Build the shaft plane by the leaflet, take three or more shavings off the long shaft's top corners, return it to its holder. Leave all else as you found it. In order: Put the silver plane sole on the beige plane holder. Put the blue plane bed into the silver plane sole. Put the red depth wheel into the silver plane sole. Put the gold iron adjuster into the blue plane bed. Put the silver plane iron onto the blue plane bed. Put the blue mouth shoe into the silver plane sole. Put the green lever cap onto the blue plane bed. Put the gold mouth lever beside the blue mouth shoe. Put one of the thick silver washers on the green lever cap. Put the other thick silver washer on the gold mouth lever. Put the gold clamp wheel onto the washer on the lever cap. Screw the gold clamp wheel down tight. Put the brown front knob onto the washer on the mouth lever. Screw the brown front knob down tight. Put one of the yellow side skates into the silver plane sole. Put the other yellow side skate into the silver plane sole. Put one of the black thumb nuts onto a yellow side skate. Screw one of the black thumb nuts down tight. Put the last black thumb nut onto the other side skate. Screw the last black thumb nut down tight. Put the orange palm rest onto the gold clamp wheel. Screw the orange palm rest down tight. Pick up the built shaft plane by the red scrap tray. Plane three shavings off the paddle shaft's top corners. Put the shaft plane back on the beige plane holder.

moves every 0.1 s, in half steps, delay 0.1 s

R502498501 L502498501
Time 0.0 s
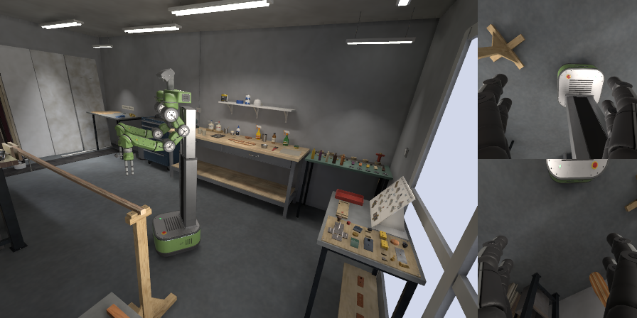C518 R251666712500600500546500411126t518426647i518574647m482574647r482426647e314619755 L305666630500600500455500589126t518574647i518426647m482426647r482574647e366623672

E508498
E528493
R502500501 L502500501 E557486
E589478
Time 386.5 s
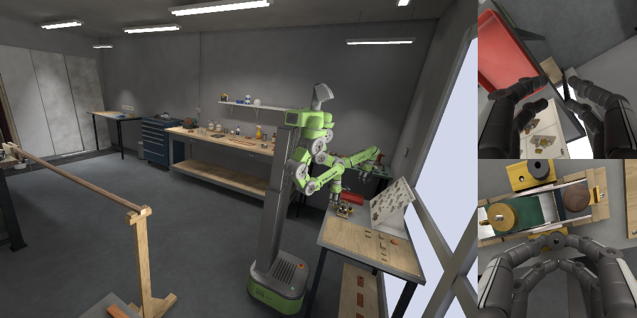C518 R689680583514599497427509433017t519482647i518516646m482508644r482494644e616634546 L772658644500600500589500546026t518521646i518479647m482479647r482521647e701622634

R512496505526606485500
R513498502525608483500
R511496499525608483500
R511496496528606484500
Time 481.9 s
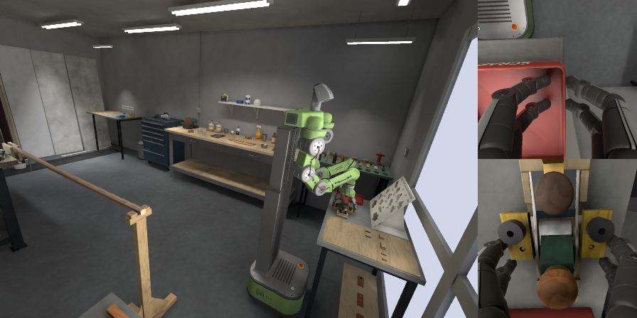C518 R707686582500600500414500550122t518431647i518569647m482568646r482432647e637637554 L737688649500600500555500584017t518517646i518484647m482484647r482518647e664643630

Ri500501500m500495500r500505500 Lt500501500i500505500m500505500
Rm500495500r500505500 Li500505500m500505500
Rm500495500r500505500 Li500505500m500505500
R497500499500498500500m500495500r500505500 Li500505500m500505500
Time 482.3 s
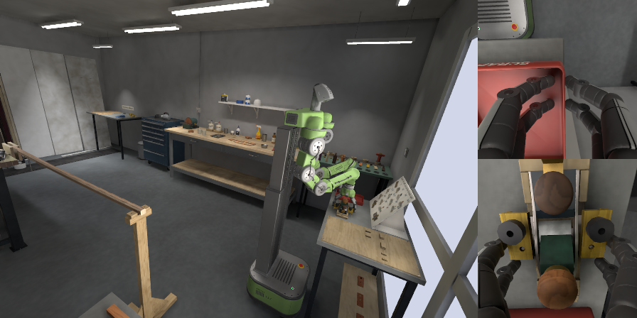C518 R707686582500600500414500550123t518430647i518569647m482561647r482439647e637637554 L737688649500600500555500584011t518516647i518489647m482489647r482518647e664643630

Rm500495500r500505500 Li500505500m500505500
Rm500495500r500505500 Lt500487495i500517491m500517491r500480492
R497498499m500495500r500505500 Lt500475488i500532478m500532478r500463480
Rm500495500r500505500 Lt500468480i500539466m500538466r500455468
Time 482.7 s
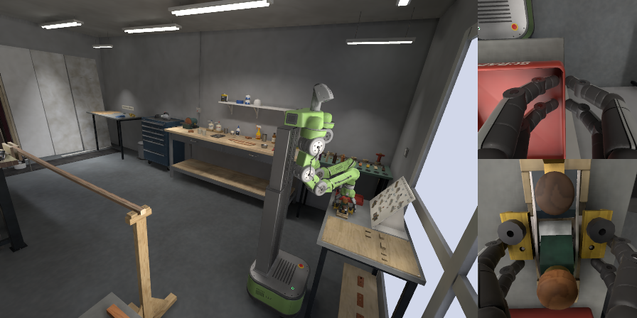C518 R707686582500600500413500549123t518430647i518569647m482555646r482444647e637637554 L737689649500600500555500584002t518515646i518497646m482497645r482516646e664643630

Rm500495500r500505500 Lt500471482i500537468m500535469r500459470
Rm500495500r500505500 Lt500473483m500535470r500460472
Rm500495500r500505500
Rm500495500r500505500
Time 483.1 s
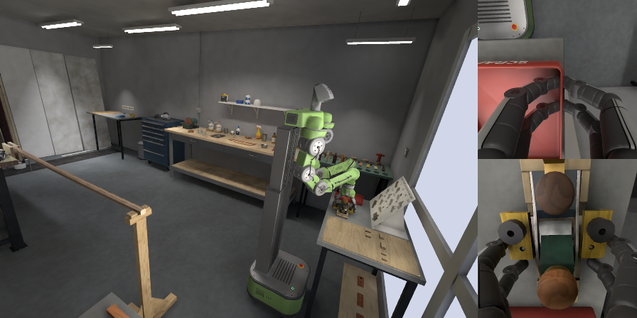C518 R707686582500600500413500549124t518430647i518569647m482550646r482450647e637637553 L737689649500600500555500584000t518511644i518499644m482500643r482512645e664643630

Rm500495500r500505500 Lr500460472
Rm500495500r500505500
Rm500495500r500505500
Rm500495500r500505500
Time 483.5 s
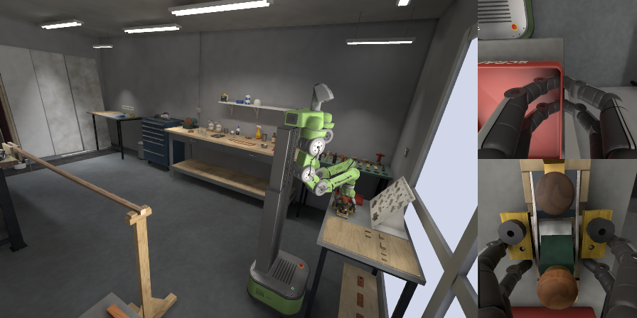C518 R707686582500600500413500549124t518430647i518569647m482544646r482456646e637637553 L737689649500600500555500584000t518511644i518499644m482500643r482512645e664643630

Rm500495500r500505500
Rm500495500r500505500
Rm500495500r500505500
Rm500495500r500505500
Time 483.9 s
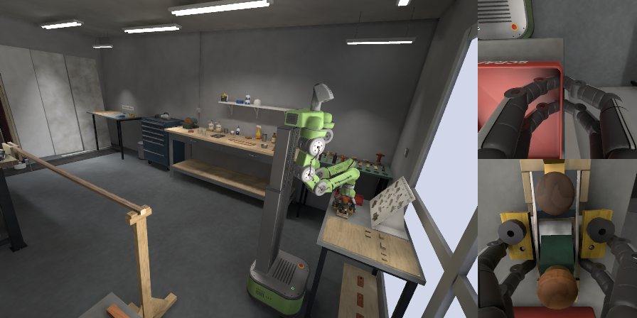C518 R707686582500600500413500549124t518429647i518569647m482538646r482461647e637637553 L737689649500600500555500584000t518511644i518499644m482500643r482512645e664643630

Rm500495500r500505500
Rm500495500r500505500
Rm500495500r500505500
Rm500495500r500501500
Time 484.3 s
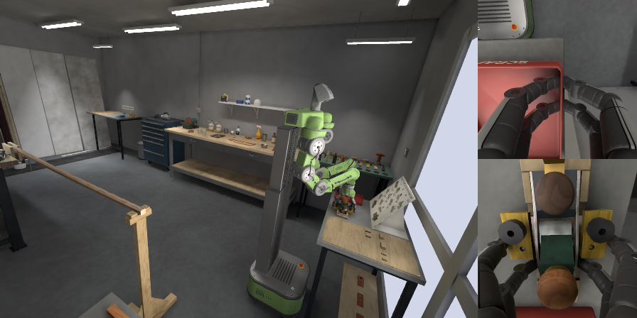C518 R707686582500600500413500549124t518429646i518569647m482533647r482467647e637637554 L737689649500600500555500584000t518511644i518499644m482500643r482512645e664643630

Rt500519501i500486503m500488497r500512497
Rt500533501i500464504m500471490r500530490
Rt500546498i500443499m500455479r500546479
Rt500548497i500436495m500450474r500549475
Ri500435494m500449473
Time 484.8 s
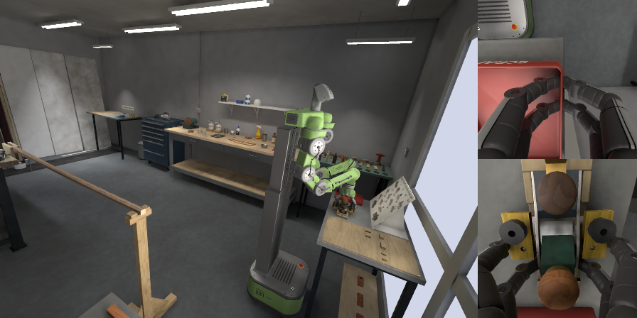C518 R707686582500600500413499549117t518435646i518567647m482532646r482470646e637637553 L737689649500600500555500584000t518511644i518499644m482500643r482512645e664643630

Rr500546476
Rm500450474
Ri500436495m500450475
Rm500450474
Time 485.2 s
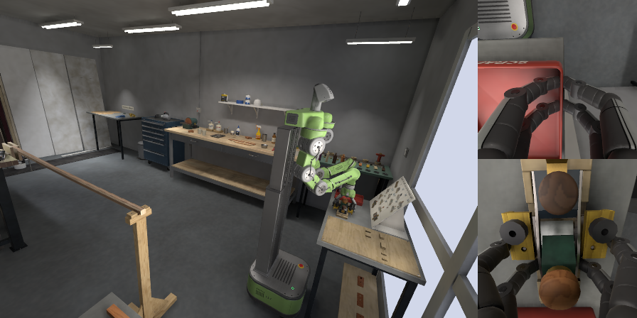C518 R707686582499600500413499549116t518436645i518567647m482532646r482471646e637637554 L737689649500600500555500584000t518511644i518499644m482500643r482512645e664643630

Rr500546476
hold
Ri500437495
Rm500450475
Ri500436495
hold
Ri500437495
Rm500450474
Lt500473483m500534472
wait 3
Rt500546498
R496496500 L497496499
R496490500 L497488499
R496480500 L496478500
R496472500i500438496 L496472500
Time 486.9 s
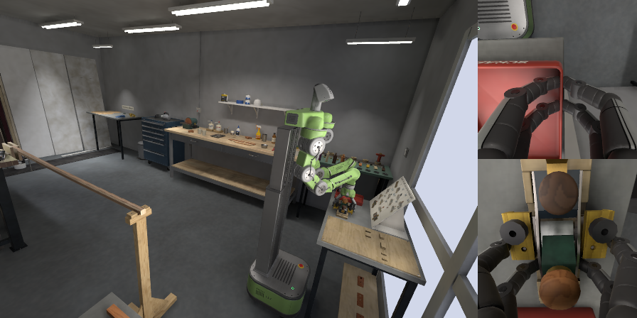C518 R707686582499600500413499549116t518436645i518567647m482532646r482471646e637637553 L737688649500600500555500584000t518511644i518499644m482500643r482512645e664643630

R496462500t500547497i500436495 L496464500
R496444500m500450475 L495438499
R497428499 L495418496497502499500
R499416491m500450474r500546476 L504416484497512499500
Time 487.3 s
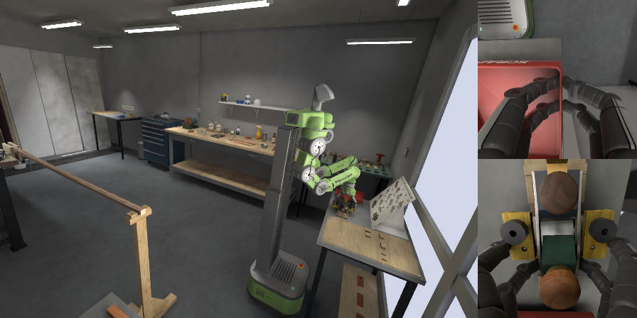C518 R706681582499600500413499549116t518436645i518568647m482532646r482471646e636636553 L737680649500600501555500584000t518510644i518498644m482500643r482512645e665639630

R498414480 L513428470500524500500
R496424461 L517452458500532500500
R493442439 L520474454498536501500
R488462422e493480488 L519484452498536501500e511462496
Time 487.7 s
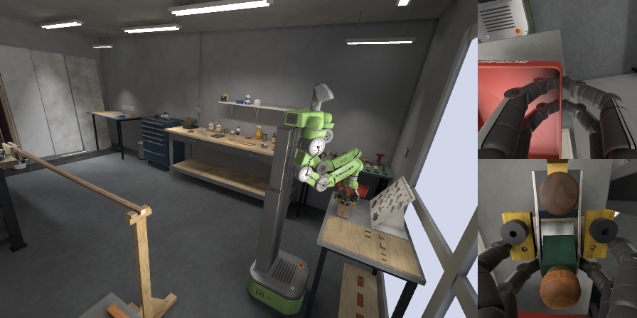C518 R706667577500600500413500549116t518436645i518568647m482532646r482471646e636628552 L740665643500600500567499574000t518510644i518498644m482500643r482512645e668629630

R485472414 L518486451499536498500
R483480410 L518486451499536498500
R482486409 L517486453497538499500
R485484409 L520484454497538499500
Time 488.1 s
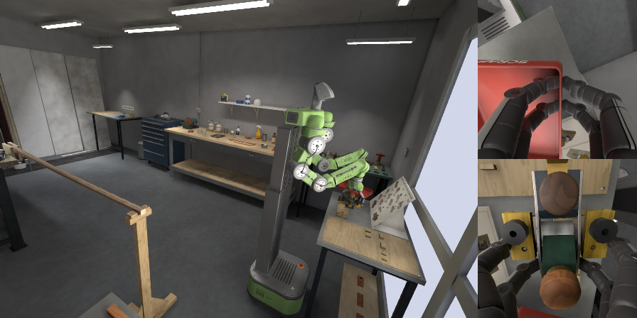C518 R703663559499600501413499549116t518436645i518568647m482532646r482471646e631627546 L745662632500600501585500552000t518510644i518498644m482500643r482512645e671624629

R487484408 L520486454499536498500
R487484408 L519486452499536498500
R485484409 L519484452497538499500
R484486412 L520484454498536501500
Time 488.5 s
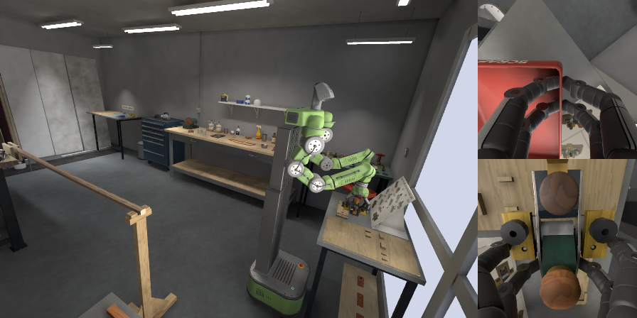C518 R700663539500600501413499549116t518436645i518568647m482532646r482471646e627626542 L750660622500600501597500526000t518510644i518498644m482500643r482512645e676621627

R485486417 L519484457500534500500
R486484432 L514488464499530498500
R490484450 L508490474497522499500
R495486475 L502494487497512499500
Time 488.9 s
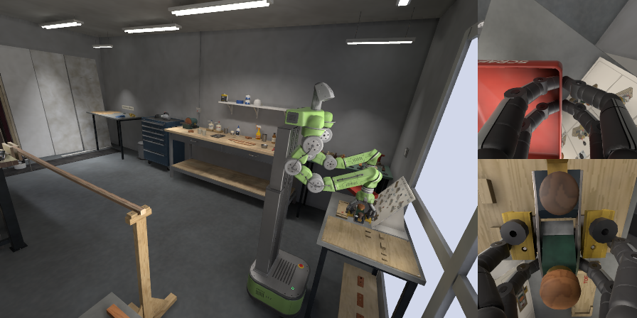C518 R697663522500600501413499549116t518436645i518568647m482532646r482471646e626625539 L754657612500600501600500500000t518510644i518498644m482500643r482512645e682618625

hold
hold
hold
R497488502
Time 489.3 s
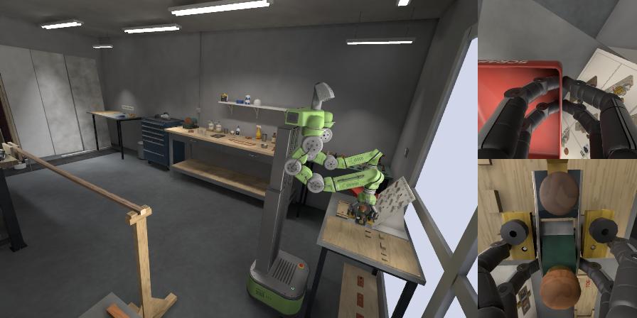C518 R696662518500600501413500549116t518436645i518568647m482532646r482471646e626624538 L755657610500600500600500495000t518510644i518498644m482499643r482512645e682617624

hold
hold
L497496502
L498496504
L498498504499500503500
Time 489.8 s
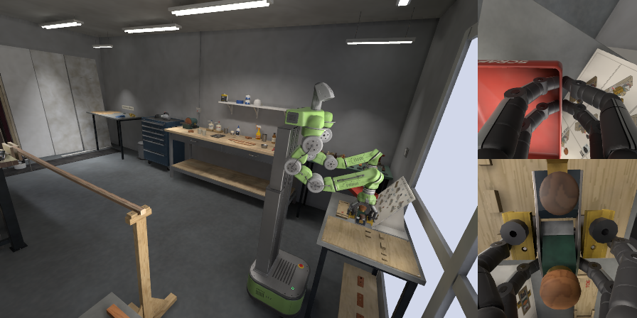C518 R696662518500600500413500549116t518436645i518568647m482532646r482471646e626624539 L755657610500600500600500495000t518510644i518498644m482500643r482512645e682617624

L497498502
hold
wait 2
R498486501 L497494502
R498474501e504478500 L497482502e502486499
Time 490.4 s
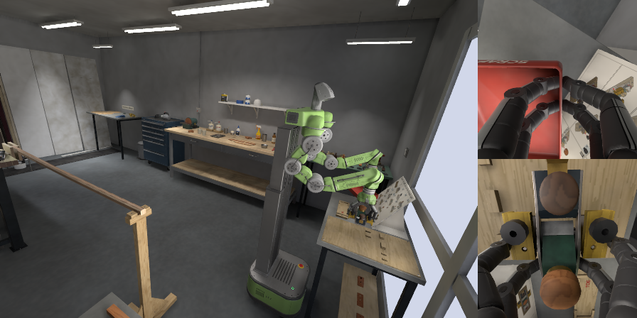C518 R696662518500600500413500549116t518436645i518568647m482532646r482471646e626624539 L755657611499600500600501495000t518510644i518498644m482499643r482512645e683617624

R497456502e503462498 L497466502e502470499
R497446502e503452498 L497454502e502458499
R497448502e503452498 L497456502e502458499
R496458500e503460498 L497466502e502466499
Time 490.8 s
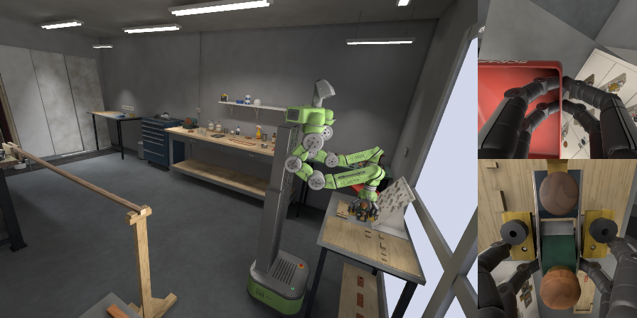C518 R696656518500600500413500549116t518436645i518568647m482532646r482471646e626618539 L755650611499600500600501495000t518510644i518498644m482499643r482512645e683611624

R497474502 L496482500e502482499
R498486501
hold
hold
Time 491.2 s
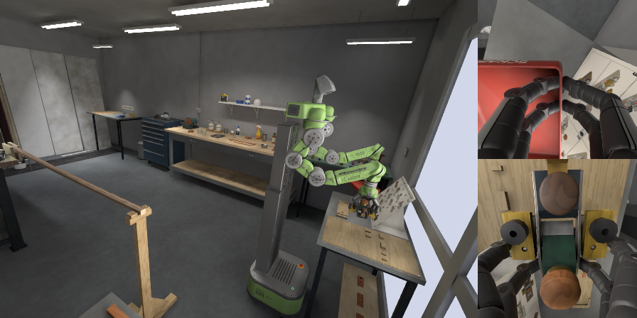C518 R696652518500600500413500549116t518436645i518568647m482532646r482471646e626614539 L755646611499600500600501495000t518510644i518498644m482499643r482512645e683607624

R497488502
hold
hold
hold
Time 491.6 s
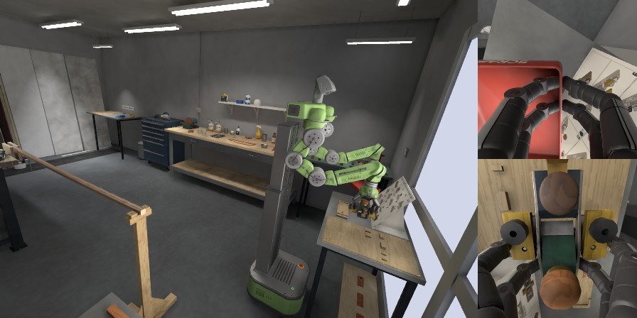C518 R696652518500600500413500549116t518436645i518568647m482532646r482471646e626614538 L755646610499600500600501495000t518510644i518498644m482499643r482512645e683607624

hold
hold
hold
hold
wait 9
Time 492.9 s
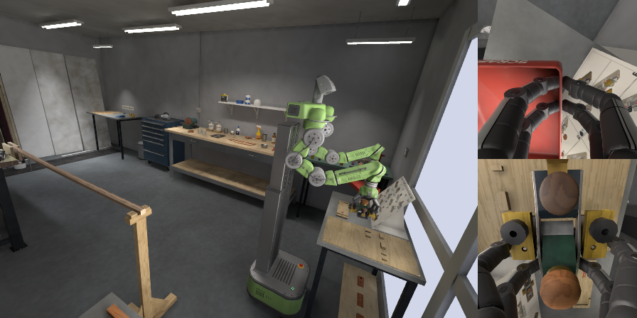C518 R696652518500600500413500549116t518436645i518568647m482532646r482471646e626614538 L755646610499600500600501495000t518510644i518498644m482499643r482512645e683607624

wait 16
B498502502
B494505506
B491508509
B488511512
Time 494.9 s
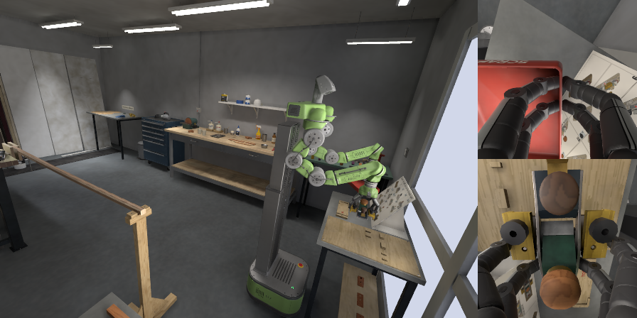C518 R697652520500600501413500548116t518436645i518568647m482532646r482471646e626614540 L754646613499600501600501496000t518510644i518498644m482499643r482512645e682607626

B485513515
B481516518
B478519521
B475521525
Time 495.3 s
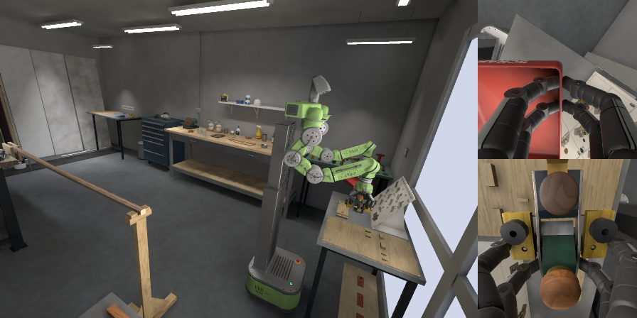C518 R697652534500600500410500544116t518436645i518568647m482532646r482471646e625614548 L750646629499600500600501501000t518510644i518498644m482499643r482512645e678607637

B473523528
B470526530
B467528532
B464530535
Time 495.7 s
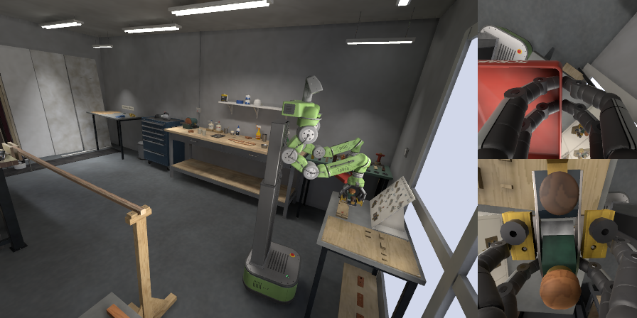C518 R696652556500600501407500536116t518436645i518568647m482532646r482471646e624614564 L741646656499600500600501510000t518510644i518498644m482499643r482512645e669607657

B461532538
B459534540
B457535542
B455537545
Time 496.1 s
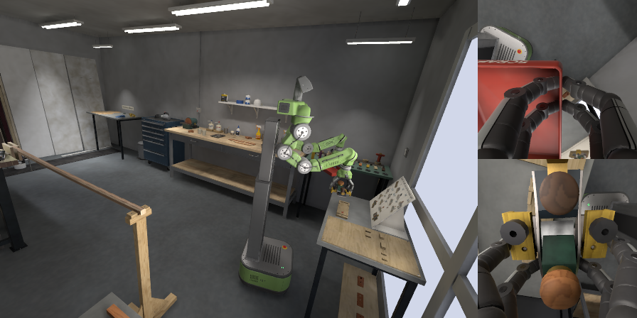C518 R692652587500600500403500525116t518436645i518568647m482532646r482471646e619614585 L724646692499600500598501521000t518510644i518498644m482499643r482512645e653607682

B453539547
B451541548
B449542549
B447543551
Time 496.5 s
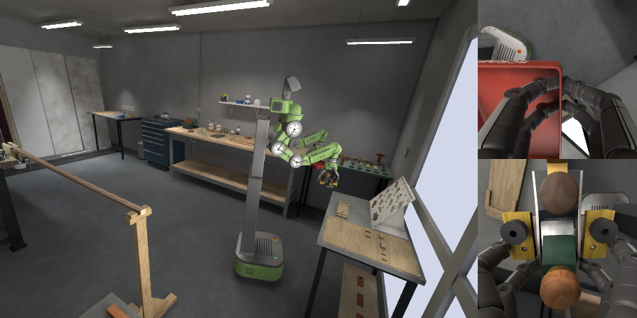C518 R682652623500600500401500511116t518436645i518568647m482532646r482471646e610614610 L699646731499600500594501535000t518510644i518498644m482499643r482512645e630607711

B445544553
B444545554
B444545554
B443546555
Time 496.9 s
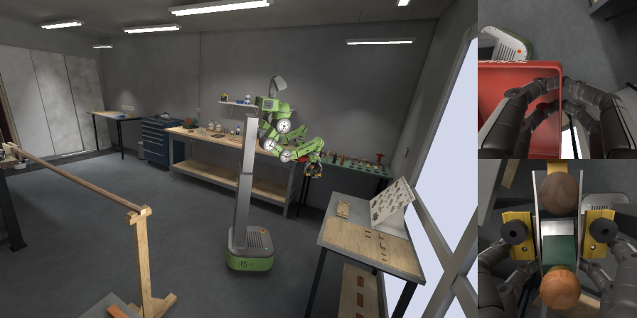C518 R664652662500600500400500494116t518436645i518568647m482532646r482471646e596614637 L663646772499600500587501550000t518510644i518498644m482499643r482512645e599607740

L496496498 B443546556
B442547557
B442547556
B442547556
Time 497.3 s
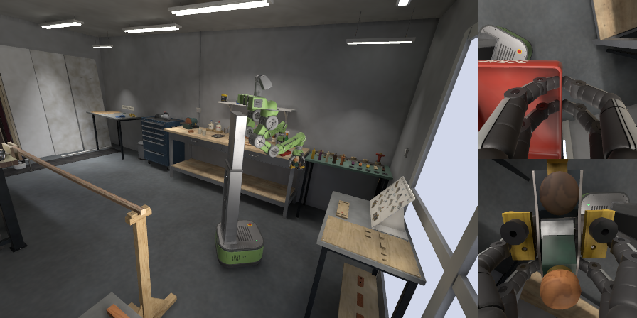C518 R640652699500600500403500477116t518436645i518568647m482532646r482471646e576614663 L620646807499600500577501564000t518510644i518498644m482500643r482512645e562607765

B442546556
B442546556
B443546555
B444545554
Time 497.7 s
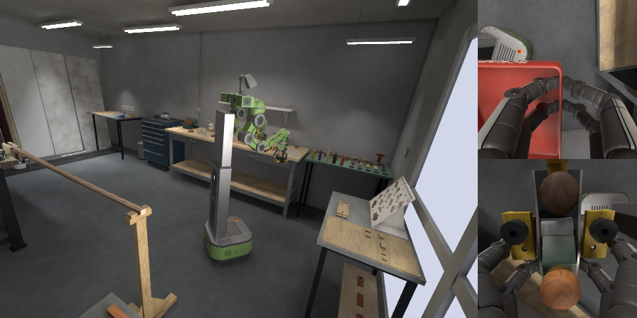C518 R608652731500600500408500461116t518436645i518568647m482532646r482471646e552614685 L570646834500600499565501576000t518510644i518498644m482499643r482512645e521607783

B445545554
B446544553
B448542551
B449541549
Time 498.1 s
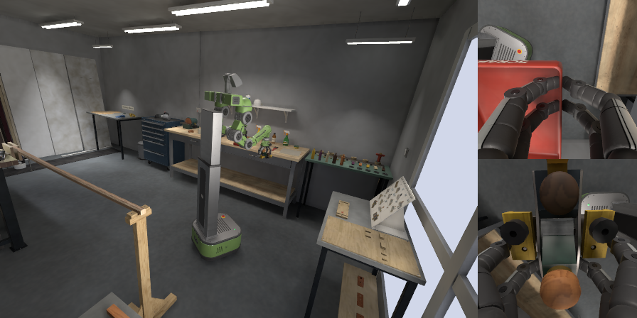C518 R574652757500600500416500446116t518436645i518568647m482532646r482471646e526614702 L520646852500600499551501586000t518510644i518498644m482499643r482512645e479607793

B451540547
B453539546
B455537545
B457536542
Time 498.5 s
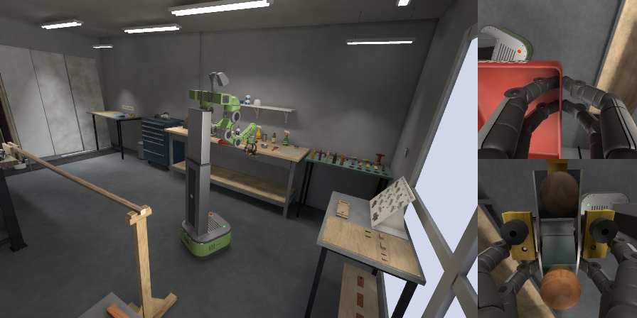C518 R541652774500600500424500435116t518436645i518568647m482532646r482471646e501614713 L473646860500600499538501592000t518510644i518498644m482499643r482512645e441607797

B459534540
B462532537
B464530535
B467528532
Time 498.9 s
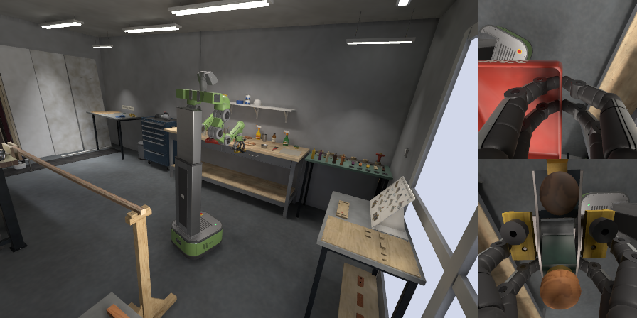C518 R511652785500600500433500426116t518436645i518568647m482532646r482471646e479614720 L434646862500600499527501596000t518510644i518498644m482499643r482512645e408607795

Lr500460471 B470525530
B473522527
B476520524
B479518521
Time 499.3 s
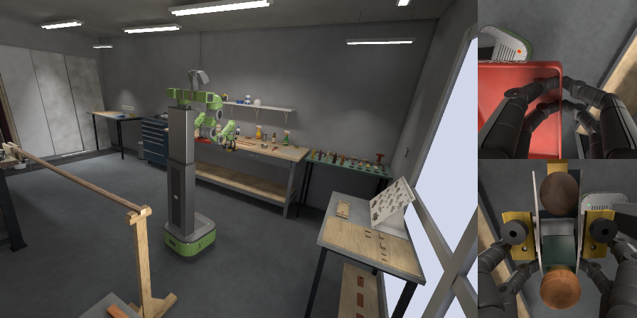C518 R489652790500600500440500420116t518436645i518568647m482532646r482471646e461614723 L405646860500600499518501598000t518510644i518498644m482499643r482512644e384607791

B483516518
B486513514
B488510511
B491507509
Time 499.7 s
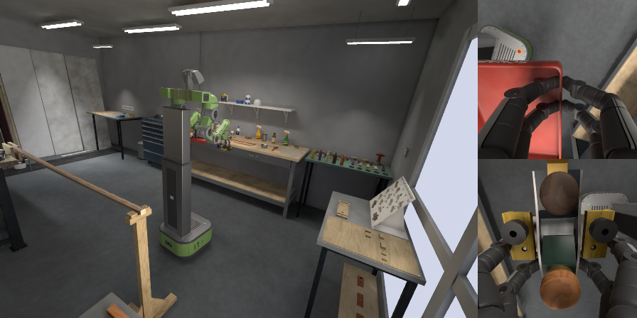C518 R475652793500600500444500417116t518436645i518568647m482532646r482471646e451614724 L388646859500600499513501599000t518510644i518498644m482499643r482512644e370607788

B495505506
hold
B499500499
B498499497
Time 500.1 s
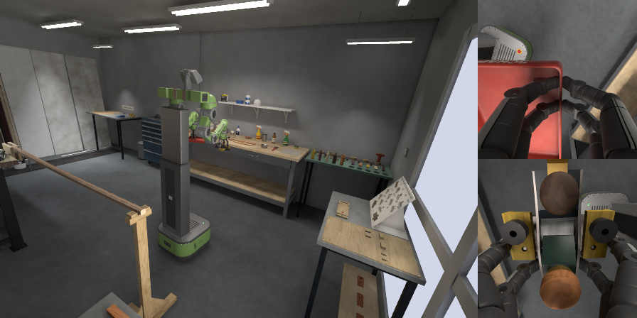C518 R472652793500600500445500417116t518436645i518568647m482532646r482471646e447614724 L384646858500600499512501599000t518510644i518498644m482499643r482512644e365607787

B496499495
B494499493
B493499492
B492499490
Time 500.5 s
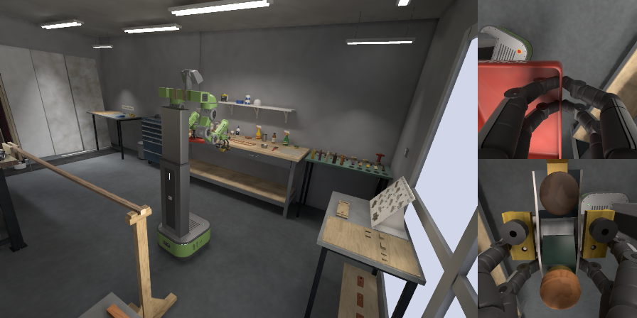C518 R473652790500600500443500418116t518436645i518568647m482532646r482471646e447614721 L386646856500600499513501599000t518510644i518498644m482499643r482512644e366607785

B491499489
B491499489
B490499488
B490499488
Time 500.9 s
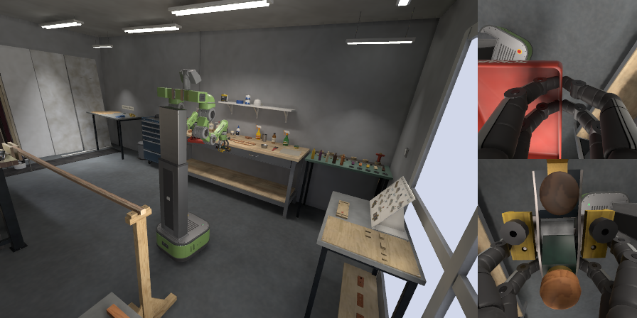C518 R473652783500600500441500419116t518436645i518568647m482532646r482471646e445614716 L388646852500600499517501599000t518510644i518498644m482499643r482512644e366607783

B490498488
B491498489
B491499489
B492499490
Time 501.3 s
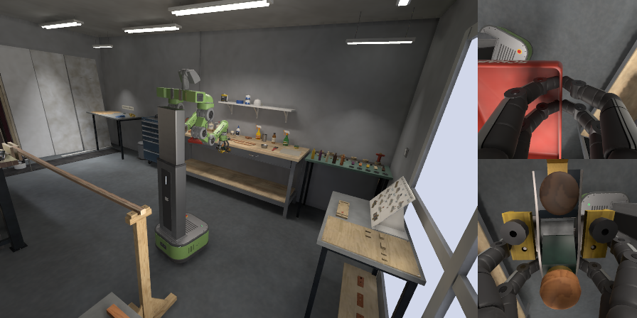C518 R474652776500600500438500422116t518436645i518568647m482532646r482471646e443614710 L391646848500600499520501598000t518510644i518498644m482499643r482512644e367607779

B493499492
B495499493
B496499495
B498500497
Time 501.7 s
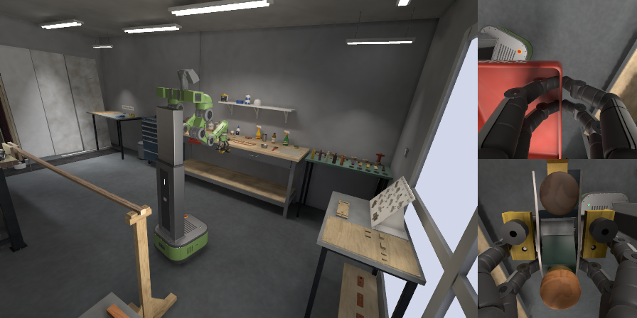C518 R474652772500600500436500423116t518436645i518568647m482532646r482471646e442614706 L393646846500600499523501597000t518510644i518498644m482499643r482512644e367607777

hold
B497500496
B492498491
B487498485
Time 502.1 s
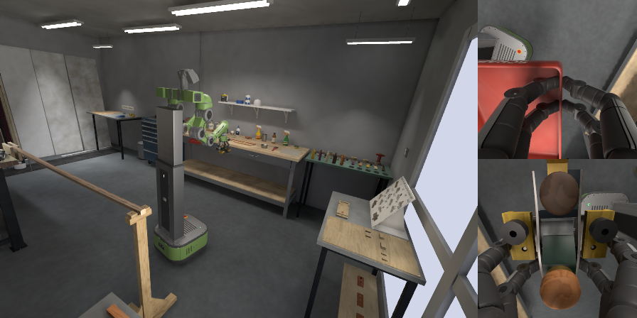C518 R474652770500600500435500424116t518436645i518568647m482532646r482471646e441614705 L394647845500600499524501597000t518510644i518498644m482499643r482512644e367607777

B483497479
B477497472
B472496466
B468496461
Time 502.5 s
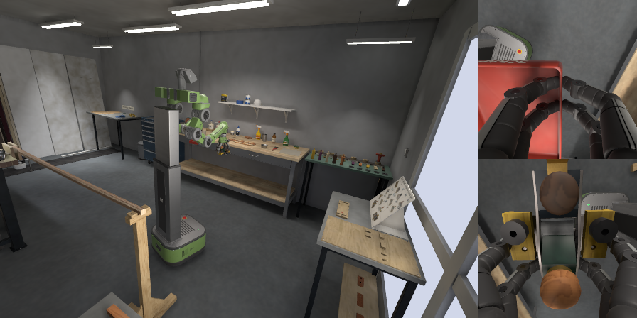C518 R474652756500600500430500429116t518436645i518568647m482532646r482471646e436614695 L399646837500600499531501595000t518510644i518498644m482499643r482512644e367607771

B464496456
B459496451
B456495446
B452495441
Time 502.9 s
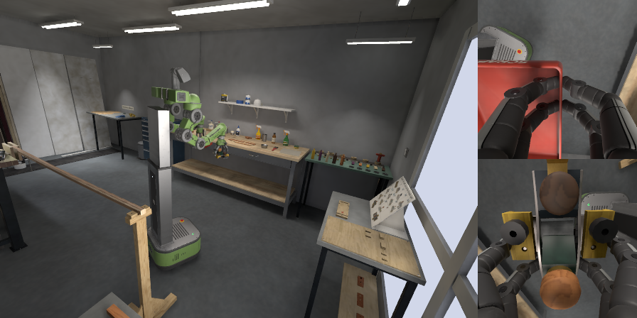C518 R470652729499600500421500439116t518436645i518568647m482532646r482471646e425614675 L408646819499600499544501590000t518510644i518498644m482499643r482512644e367607760

B448495437
B444494433
B442494430
B440495426
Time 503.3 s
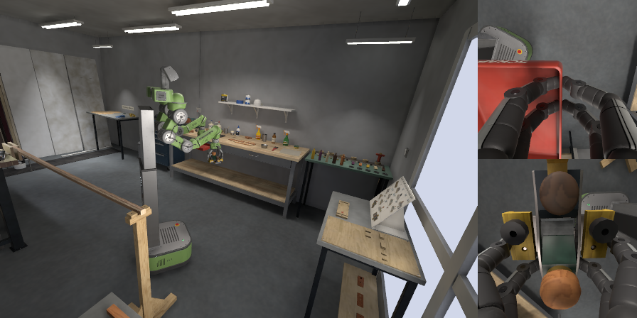C518 R458652693500600500410500456116t518436645i518568647m482532646r482471646e405614649 L415646793499600500561501580000t518510644i518498644m482499643r482512644e363607744

L496498500499500497500 B437495423
B435494421
B434494420
B432494418
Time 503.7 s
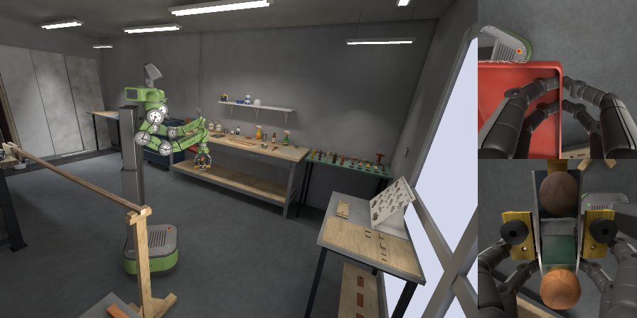C518 R436652653500600500402500479116t518436645i518568647m482532646r482471646e374614624 L418646761500600500578500563000t518510644i518498644m482499643r482512644e355607725

B431494417
B430495415
B431495415
B431494417
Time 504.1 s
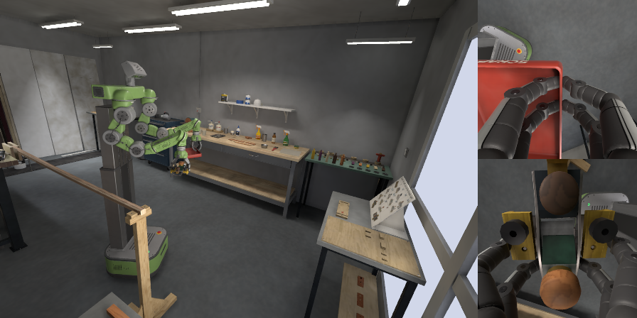C518 R401652617500600501400500504116t518436645i518568647m482532646r482471646e334614605 L411646726500600500591500541000t518510644i518498644m482499643r482512644e342607708

B431494417
B432495418
B434495419
B436494422
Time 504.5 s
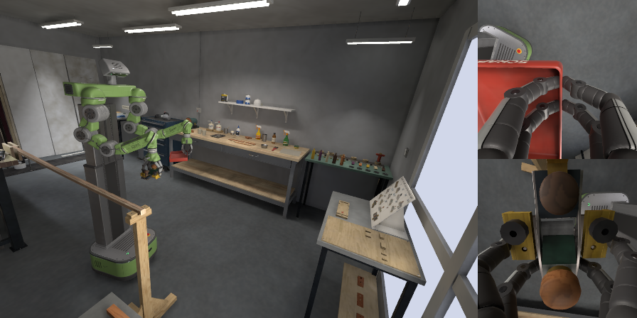C518 R358652592500600501404500529116t518436645i518568647m482532646r482471646e291614598 L396646695500600500599500517000t518510644i518498644m482499643r482512644e325607695

B438494424
B440495427
B443495430
B446495434
